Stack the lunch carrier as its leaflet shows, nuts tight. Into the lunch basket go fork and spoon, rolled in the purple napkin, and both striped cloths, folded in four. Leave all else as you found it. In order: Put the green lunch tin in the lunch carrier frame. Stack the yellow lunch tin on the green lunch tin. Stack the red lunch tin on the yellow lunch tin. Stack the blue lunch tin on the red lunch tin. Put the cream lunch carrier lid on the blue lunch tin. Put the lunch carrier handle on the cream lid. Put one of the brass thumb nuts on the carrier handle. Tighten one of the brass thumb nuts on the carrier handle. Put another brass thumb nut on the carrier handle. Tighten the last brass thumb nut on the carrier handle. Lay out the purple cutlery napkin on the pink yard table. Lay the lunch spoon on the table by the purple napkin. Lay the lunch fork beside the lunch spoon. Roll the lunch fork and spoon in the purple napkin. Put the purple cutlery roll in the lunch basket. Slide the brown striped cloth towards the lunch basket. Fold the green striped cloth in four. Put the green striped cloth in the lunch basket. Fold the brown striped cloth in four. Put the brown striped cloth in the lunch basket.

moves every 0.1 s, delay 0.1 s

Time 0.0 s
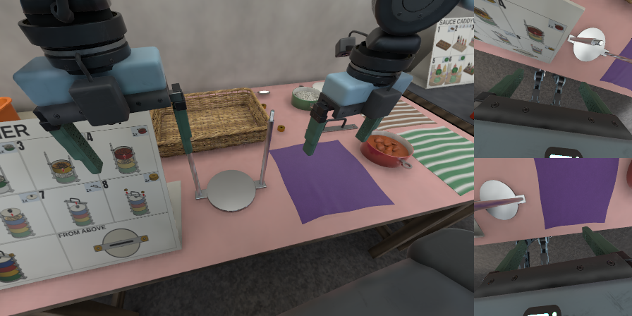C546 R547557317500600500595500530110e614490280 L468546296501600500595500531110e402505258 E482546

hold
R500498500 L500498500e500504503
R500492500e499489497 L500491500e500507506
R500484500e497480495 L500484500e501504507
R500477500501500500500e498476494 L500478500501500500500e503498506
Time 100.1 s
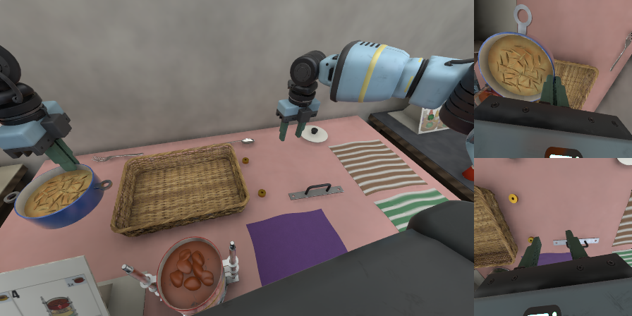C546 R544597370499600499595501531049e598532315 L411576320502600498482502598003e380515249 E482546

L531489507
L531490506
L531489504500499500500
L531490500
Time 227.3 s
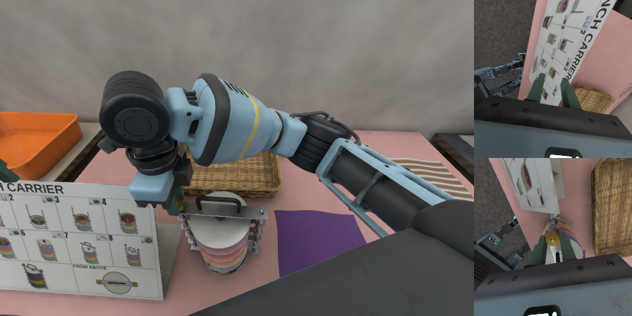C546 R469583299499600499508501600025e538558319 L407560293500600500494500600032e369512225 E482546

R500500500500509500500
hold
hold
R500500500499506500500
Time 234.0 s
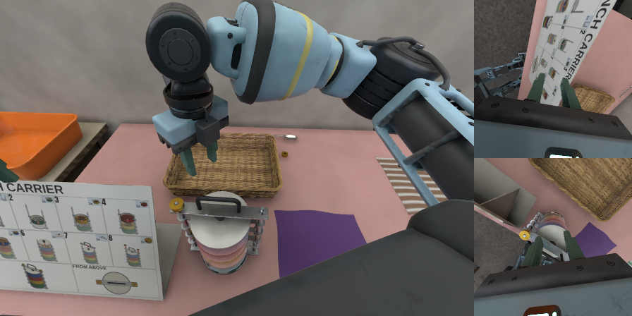C546 R484569315499600500568501573042e558530322 L407560293500600500494500600032e369512225 E482546

R529503532500488499500
R529502532500488499500
R528502531500488500500
R527505531501489500500
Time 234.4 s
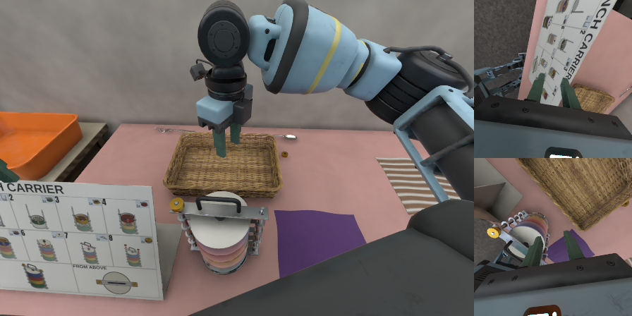C546 R496570329500600499554501584042e570533323 L407560293501600500494500600032e369512225 E482546

R527508531501490500500e522504497
R527512529500492500500e522505496
R527515528500493500503e521508496
R527518528500493500500e519509496
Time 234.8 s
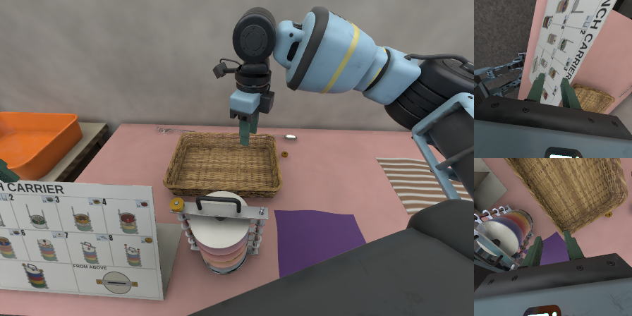C546 R509574342499600499541501591044e580536322 L407561293501600500494500600032e369512225 E482546

R527519528500493500500
R526517528501493500500
R527518527501494500500
R527518528501494500500
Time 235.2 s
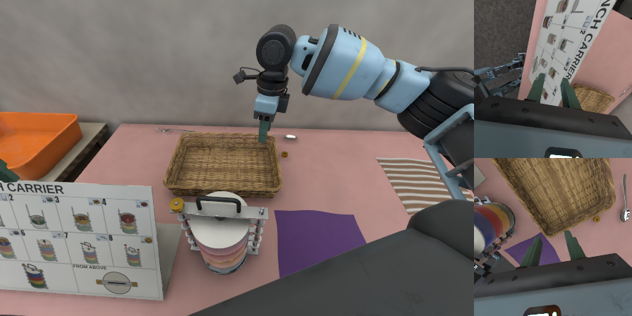C546 R521583355500600499531501595045e588540320 L407560293500600500494500600032e369512225 E482546

R526518528500493500503
R526518528500493500500
R526518528501493500500
R527518528501494500500
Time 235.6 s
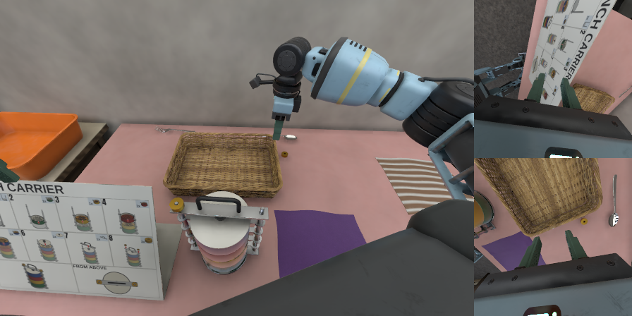C546 R533591367499600499521501598048e592544318 L407561293500600500494500600032e369512225 E482546

R527518527500494500500e501503500
R527518528500493500500
R525518528501493500500
R522522525501494499500
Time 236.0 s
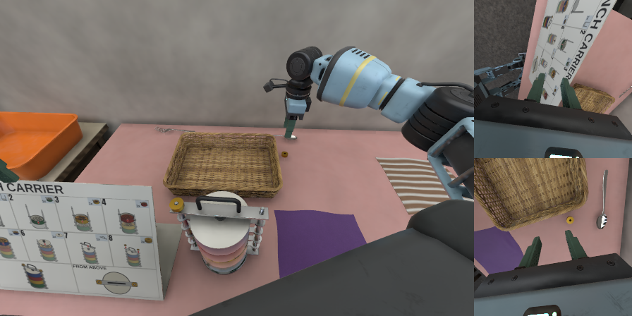C546 R545598379499600499511501599048e592546318 L407560293500600500494500600032e369512225 E482546

R518525522501495500500
R510532517
R504536514
R500535510
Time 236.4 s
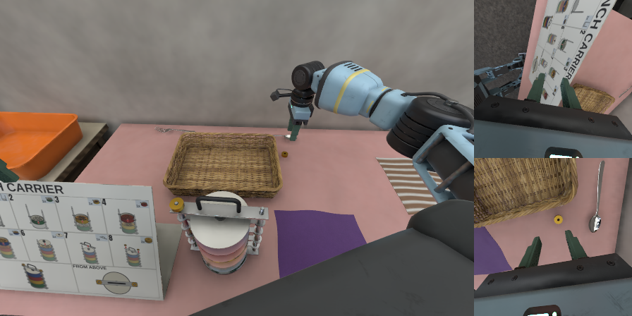C546 R551611388499600499506501600048e588551319 L407560293500600500494500600032e369512225 E482546

R500530508
R500523506
R499516504
R499508502
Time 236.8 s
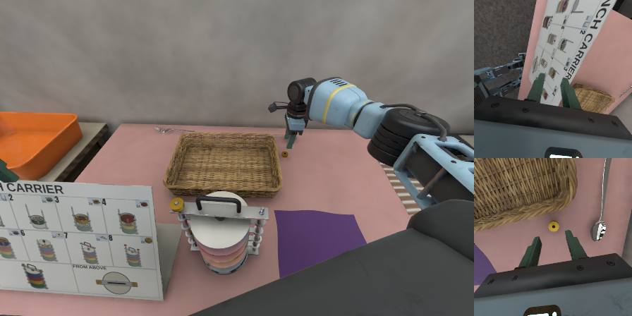C546 R552623391499600500506500600048e582557320 L407560293500600500494500600032e369512225 E482546

R500502500
hold
hold
R500507500
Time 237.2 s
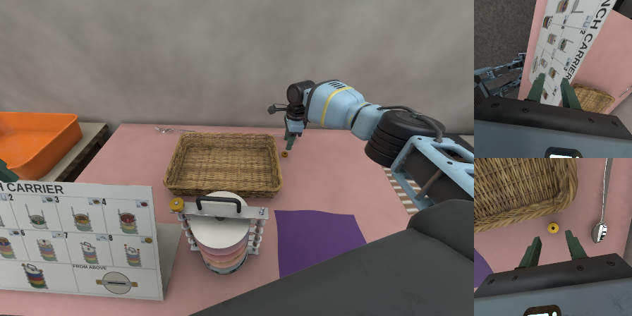C546 R552624391500600500506500600048e581558320 L407560293500600500494500600032e369512225 E482546

R500514500
R500517500
R500516501
R500516500
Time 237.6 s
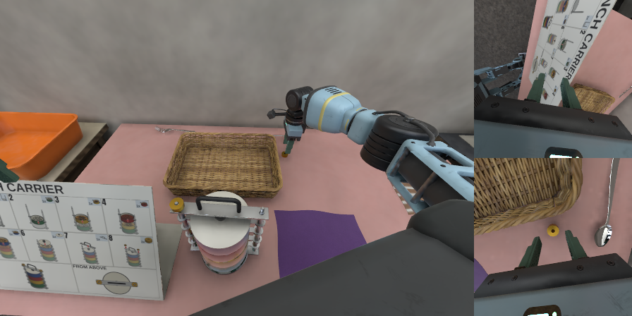C546 R552630391500600500506500600048e579560320 L407560293500600500494500600032e369512225 E482546

R500515500
R500509500
Re497497501
hold
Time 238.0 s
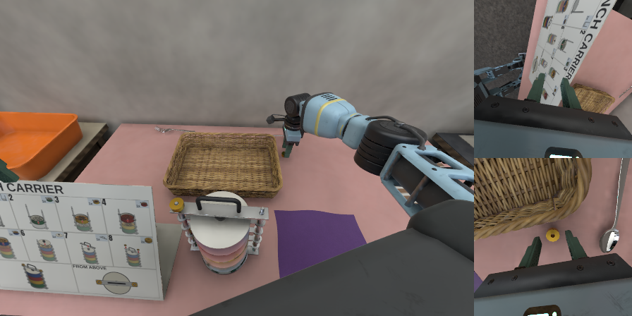C546 R552635391500600500506500600048e577563320 L407560293500600500494500600032e369512225 E482546

hold
hold
R500502500
R501504500
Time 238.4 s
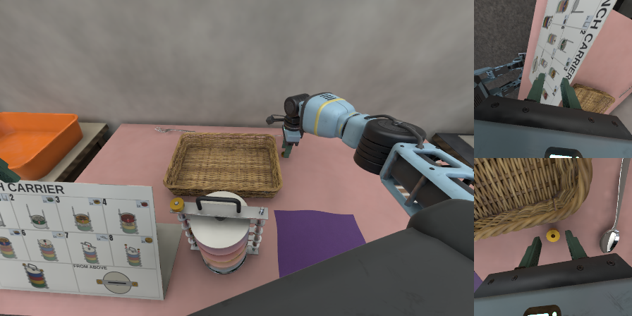C546 R552635391500600500505500600048e576562320 L407561293500600500494500600032e369512225 E482546

R500505500
R500505500
R500505500
R500505500
